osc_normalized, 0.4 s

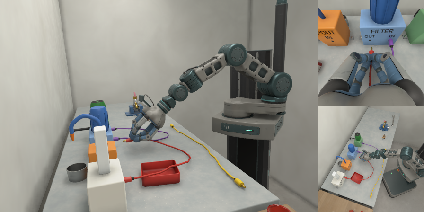R 559 -272 67, 58 -49 -64, -80 -24 -54, 6, tips 0 -9 158, 11 0 159, 0 16 157, -15 0 158. Base. Camera 1235 365 391, -79 -58 -21, -58 81 -6

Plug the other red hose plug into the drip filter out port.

[0.066, -0.040, -0.049, -0.012, -0.015, 0.050, 1.00, 0.000, 0.000, 0.000, 0.000, 0.000, 0.000, 0.000, 0.000, 0.000, 0.000, 0.000, 0.000, 0.000, 0.000, 0.000]
